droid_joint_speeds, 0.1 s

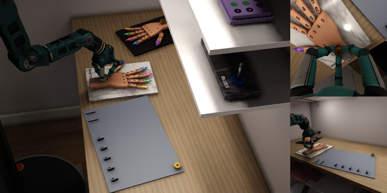R joints -32 1 85 -14 -48 -158, 401 177 66, 0 0 -100, -96 -27 0, 26, tips 0 -21 152, 18 10 152, -20 11 152. Torso joints 836. Base. Camera 336 -1238 1389, 12 69 -72, 99 -16 0

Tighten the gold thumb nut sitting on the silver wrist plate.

[-0.32, 0.20, -0.24, -1.16, -0.77, 2.17, 0.88, 0.000, 0.019, 0.000, -0.012, -0.005, -0.002, 0.012, -0.004, 0.000, 0.000, 0.000, 0.000, 0.00]
